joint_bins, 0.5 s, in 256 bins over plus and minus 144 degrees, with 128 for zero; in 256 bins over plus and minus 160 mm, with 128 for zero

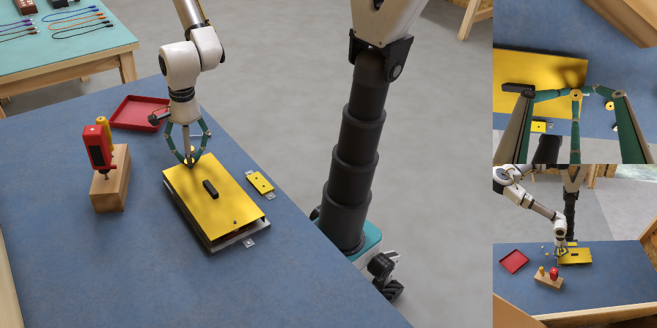R joints 92 40 -127 114 75 -57 -163, 492 -167 67, 0 0 -100, -49 -87 0, 20, tips 0 -15 198, 16 8 199, -13 9 199. Torso joints 529. Base. Camera 885 592 808, -45 -59 -67, -79 61 0

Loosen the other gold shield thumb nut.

125 129 132 128 127 125 165 38 128 105 136 158 146 142 99 142 141 126 128 128 128
